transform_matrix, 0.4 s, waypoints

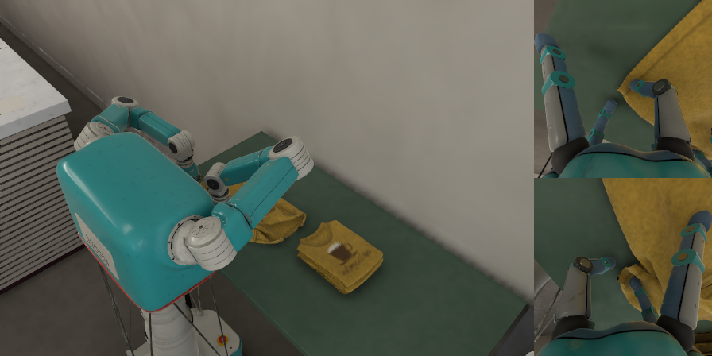R 277 2 813, 0 0 -100, 53 -85 0, 32, tips 0 -23 123, 93 0 111, 0 22 123, -95 0 110. L 294 218 815, 1 -1 -100, 100 -2 1, 31, tips 0 22 123, 93 0 111, 0 -23 123, -95 0 109. Base. Camera -302 -843 1929, 51 55 -67, 73 -68 -1
right matrix: 0.850 0.527 0.003 0.277 0.527 -0.850 -0.003 0.002 0.001 0.004 -1.000 0.813; gripper: 0.032; thumb: 0.000 -0.023 0.123; index: 0.093 0.000 0.111; middle: 0.000 0.022 0.123; ring: -0.095 0.000 0.110
left matrix: 0.021 1.000 0.008 0.294 1.000 -0.021 -0.008 0.218 -0.008 0.009 -1.000 0.815; gripper: 0.031; thumb: 0.000 0.022 0.123; index: 0.093 0.000 0.111; middle: 0.000 -0.023 0.123; ring: -0.095 0.000 0.109
base: 0.000 0.000 0.000

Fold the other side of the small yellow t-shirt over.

right matrix: 0.849 0.528 0.007 0.277 0.528 -0.849 -0.005 0.002 0.003 0.008 -1.000 0.812; gripper: 0.028; thumb: 0.000 -0.020 0.123; index: 0.096 0.000 0.108; middle: 0.000 0.019 0.123; ring: -0.097 0.000 0.109
left matrix: 0.021 1.000 0.006 0.293 1.000 -0.021 -0.008 0.217 -0.008 0.007 -1.000 0.812; gripper: 0.028; thumb: 0.000 0.019 0.123; index: 0.096 0.000 0.109; middle: 0.000 -0.019 0.123; ring: -0.096 0.000 0.109
